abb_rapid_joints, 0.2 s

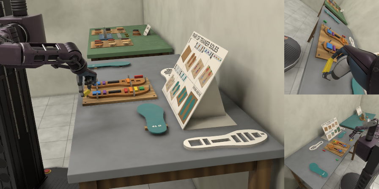R joints 99 70 -108 119 114 -52 -46, 390 -173 83, 0 0 -100, 11 99 0, 32, tips 13 8 105, 13 68 106, 5 37 53, -8 34 48, -18 34 43. Torso joints 605. Base. Camera 888 -1312 502, -22 91 -34, 98 21 -5
MoveAbsJ [98.8,70.1,-107.9,119.1,113.7,-51.5,-46.1], vmax, fine, tool0;
g_MoveTo 31.7;
Set_thumb [12.5,8.2,104.7];
Set_index [12.7,67.6,105.5];
Set_middle [5.4,37.3,53.3];
Set_ring [-8.4,34.5,48.0];
Set_little [-18.1,34.0,43.3];
Set_torso [604.6];
Set_base [0.0,0.0,0.0];

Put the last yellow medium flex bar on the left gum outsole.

MoveAbsJ [99.1,70.2,-107.6,119.0,114.3,-52.2,-46.1], vmax, fine, tool0;
g_MoveTo 17.0;
Set_thumb [13.5,22.9,103.6];
Set_index [13.8,53.8,103.6];
Set_middle [5.4,37.2,53.3];
Set_ring [-8.4,34.9,47.1];
Set_little [-17.6,33.6,43.5];
Set_base [0.2,-0.1,0.0];
